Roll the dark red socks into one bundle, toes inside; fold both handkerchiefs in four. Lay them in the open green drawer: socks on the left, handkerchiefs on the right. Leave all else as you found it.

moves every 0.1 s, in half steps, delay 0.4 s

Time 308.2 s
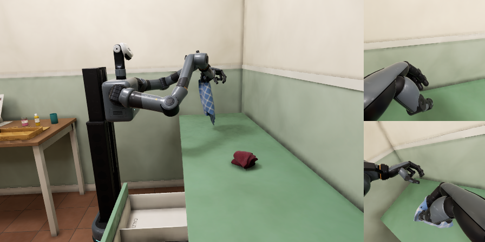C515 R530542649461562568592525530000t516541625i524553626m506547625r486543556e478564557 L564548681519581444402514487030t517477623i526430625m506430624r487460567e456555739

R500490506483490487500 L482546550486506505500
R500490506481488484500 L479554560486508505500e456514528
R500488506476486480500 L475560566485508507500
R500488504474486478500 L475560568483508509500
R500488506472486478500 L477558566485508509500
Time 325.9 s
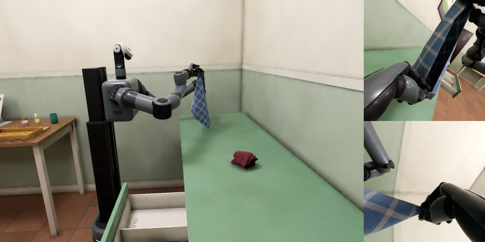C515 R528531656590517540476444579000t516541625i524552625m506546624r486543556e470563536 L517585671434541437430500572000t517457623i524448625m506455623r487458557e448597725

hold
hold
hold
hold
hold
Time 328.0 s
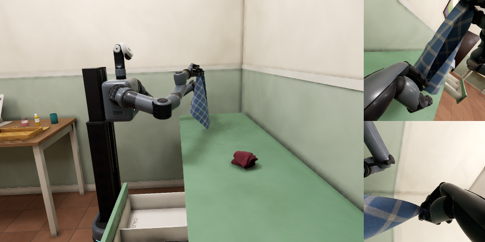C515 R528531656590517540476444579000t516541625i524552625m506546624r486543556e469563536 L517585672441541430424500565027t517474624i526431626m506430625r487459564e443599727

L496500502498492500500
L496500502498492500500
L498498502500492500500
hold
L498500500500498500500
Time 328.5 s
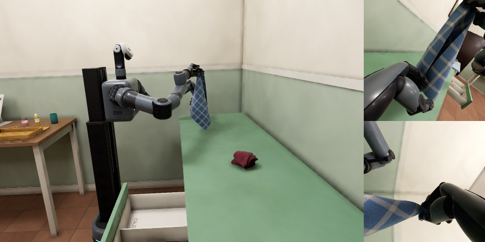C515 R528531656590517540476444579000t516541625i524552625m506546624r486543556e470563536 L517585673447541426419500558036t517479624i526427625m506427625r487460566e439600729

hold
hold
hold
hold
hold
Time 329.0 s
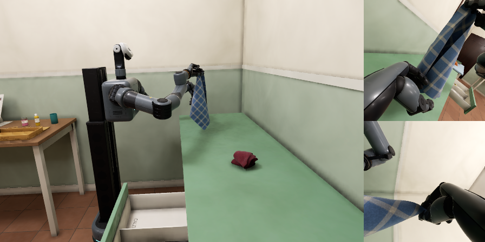C515 R528531656590517540476444579000t516541625i524552625m506546624r486543556e470563536 L516585673451540423416500554036t517479624i526427625m506427625r487460566e436601730

hold
hold
hold
hold
hold
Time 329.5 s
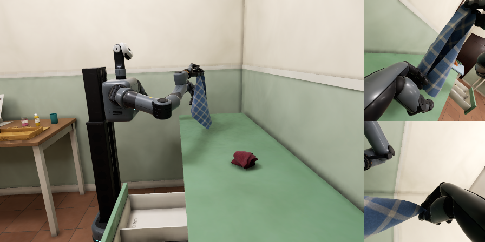C515 R528531656590517540476444579000t516541625i524552625m506546624r486543556e470563536 L516585673451540423415500553036t517479624i526427625m506427625r487460566e436601730

hold
hold
hold
hold
hold
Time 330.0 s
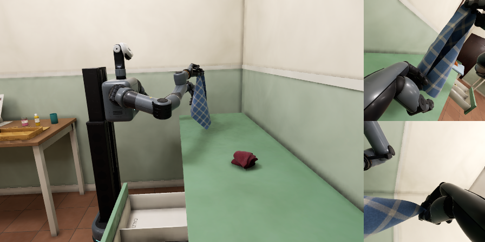C515 R528531656590517540476444579000t516541625i524552625m506546624r486543556e470563536 L516585673451540423416500553036t517479624i526427625m506427625r487460566e436601730

hold
hold
hold
hold
hold
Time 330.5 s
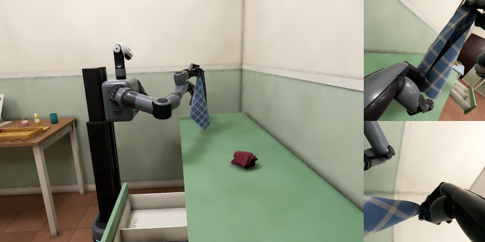C515 R528531656590517540476444579000t516541625i524552625m506546624r486543556e470563536 L516585673451540423416500553036t517479624i526427625m506427625r487460566e436601730

hold
hold
hold
hold
hold
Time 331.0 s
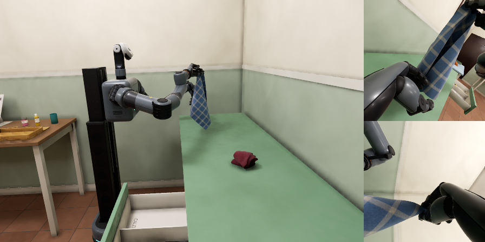C515 R528531656590517540476444579000t516541625i524552625m506546624r486543556e470563536 L516585673451540423416500553036t517479624i526427625m506427625r487460566e436601730

L509500517500502500500t500501500i500499500m500499500
L521500534500504498500
L537502537500506498500
L548506528
R500500500 L547508516
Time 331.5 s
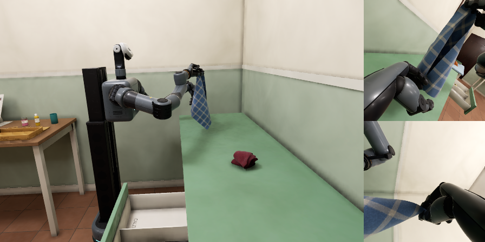C515 R528531656590517540476444579000t516541625i524552625m506546624r486543556e470563536 L516585673451540423416500553036t517479624i526427625m506427625r487460566e436601730

L537506509502500500500
L520502504
hold
hold
hold
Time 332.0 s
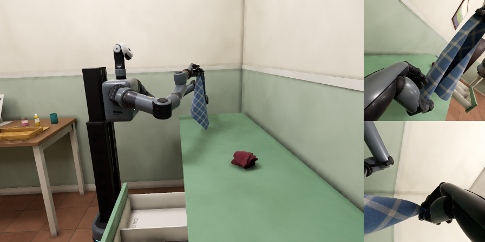C515 R528532656590518540476444579000t516541625i524552625m506546624r486543556e470563536 L526586681449540424417501556037t517480624i526426625m506426625r487460566e445596728

hold
hold
hold
hold
hold
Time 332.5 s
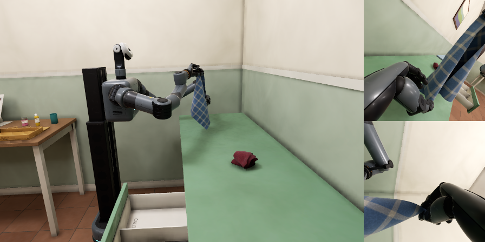C515 R528531656590517540476444579000t516541625i524552625m506546624r486543556e470563536 L529587681449541424417500556037t517480624i526426625m506426625r487460566e448594728

hold
hold
hold
hold
hold
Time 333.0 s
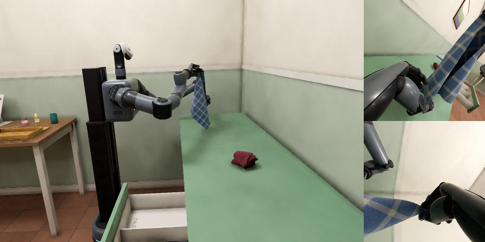C515 R528531656590517540476444579000t516541625i524552625m506546624r486543556e470563536 L529587681449541424417500556037t517480624i526426625m506426625r487460566e448594728

hold
hold
hold
hold
hold
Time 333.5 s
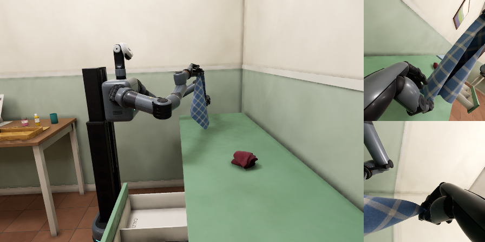C515 R528531656590517540476444579000t516541625i524552625m506546624r486543556e470563536 L529587681449541424417500556037t517480624i526426625m506426625r487460566e448594728

hold
hold
hold
hold
hold
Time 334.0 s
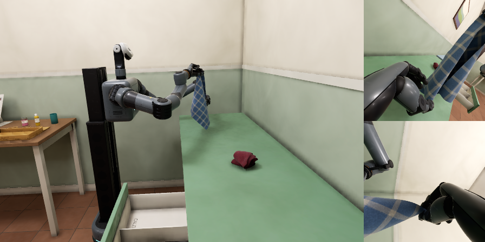C515 R528531656590517540476444579000t516541625i524552625m506546624r486543556e470563536 L529587681449541424417500556037t517480624i526426625m506426625r487460566e448594728

hold
hold
hold
hold
L500500506500494500500t500499500i500501500m500501500
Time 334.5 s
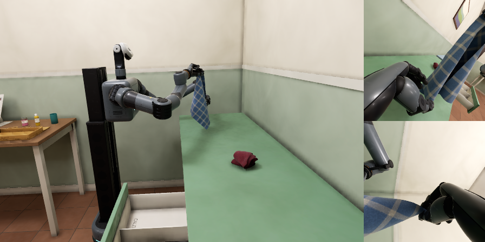C515 R528531656590517540476444579000t516541625i524552625m506546624r486543556e470563536 L529587681449541424417500556037t517480624i526426625m506426625r487460566e448594728

L499502510500486500500
R500500500500504500500 L499504516500478500500
R500500502500512500500 L500504520500472500500
R502498504500518500500 L502506520500468500500
R506500503500522500500 L502508520500466500500
